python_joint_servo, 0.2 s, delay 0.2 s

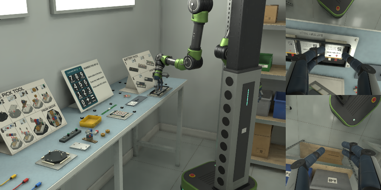R joints 92 -34 97 -42 -38 -111, 30 -381 815, 0 0 -100, 67 74 0, 43, tips 0 -30 145, 12 29 147, -12 29 147. L joints 0 0 90 -35 -109 -64, 425 276 919, 0 -1 -100, -52 85 -1, 42, tips 0 30 146, 12 -29 147, -12 -29 146. Torso joints 816. Base. Camera -1403 1709 1632, 78 -55 -31, -58 -82 0
right.servo_j([1.599, -0.599, 1.700, -0.739, -0.669, -1.942])
right.gripper.move(0.043)
right.move_thumb(0.000, -0.030, 0.145)
right.move_index(0.012, 0.029, 0.147)
right.move_middle(-0.012, 0.029, 0.147)
left.servo_j([-0.006, 0.000, 1.567, -0.604, -1.909, -1.121])
left.gripper.move(0.042)
left.move_thumb(0.000, 0.030, 0.146)
left.move_index(0.012, -0.029, 0.147)
left.move_middle(-0.012, -0.029, 0.146)
torso.move(0.816)
base.move(0.000, 0.000, 0.000)

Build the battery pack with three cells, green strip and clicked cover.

right.move_index(0.012, 0.029, 0.146)
right.move_middle(-0.012, 0.029, 0.146)
left.servo_j([0.049, -0.063, 1.748, -0.587, -1.937, -1.075])
left.gripper.move(0.024)
left.move_thumb(0.000, 0.018, 0.146)
left.move_index(0.012, -0.017, 0.147)
left.move_middle(-0.012, -0.017, 0.146)
